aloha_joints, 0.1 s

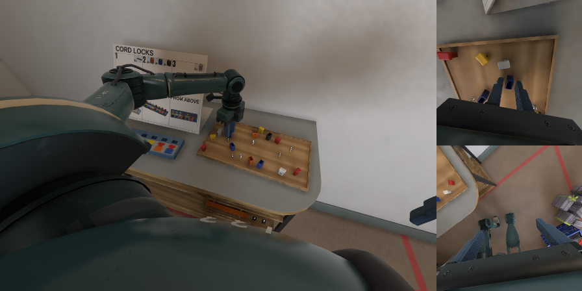R joints 98 50 -76 125 -74 103 -103, 343 -176 1032, 0 0 -100, 0 -100 0, 110. L joints 69 53 -80 83 79 -82 -61, 507 335 809, 0 -1 -100, 100 -1 0, 25. Torso joints 355. Base. Head 40 48. Camera 90 50 1281, 52 43 -74, 64 -77 0
[1.213, 0.928, -1.397, 1.448, 1.381, -1.430, -1.063, 0.23, 1.717, 0.880, -1.330, 2.181, -1.286, 1.802, -1.796, 1.00, 0.355, 0.000, 0.000, 0.000, 0.690, 0.837]

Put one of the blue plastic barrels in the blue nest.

[1.209, 0.927, -1.398, 1.446, 1.379, -1.426, -1.063, 0.23, 1.717, 0.880, -1.330, 2.180, -1.286, 1.802, -1.796, 1.00, 0.355, 0.000, 0.000, 0.000, 0.690, 0.837]
